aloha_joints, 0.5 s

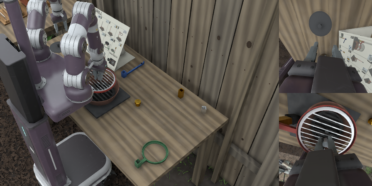R joints -35 10 44 115 17 9 -12, 277 -26 150, 0 6 -100, 49 -87 -5, 19. L joints 45 57 -18 110 0 32 30, 363 491 159, -1 -1 -100, 96 -26 0, 50. Torso joints 706. Base. Camera -440 -1177 1427, 46 51 -73, 74 -67 0
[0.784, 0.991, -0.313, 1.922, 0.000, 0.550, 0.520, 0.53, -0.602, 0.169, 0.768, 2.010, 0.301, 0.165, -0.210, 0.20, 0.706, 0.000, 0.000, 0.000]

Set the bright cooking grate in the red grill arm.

[0.784, 0.990, -0.313, 1.924, 0.000, 0.549, 0.520, 0.53, -0.599, 0.165, 0.777, 2.004, 0.310, 0.164, -0.223, 0.53, 0.706, 0.000, 0.000, 0.000]
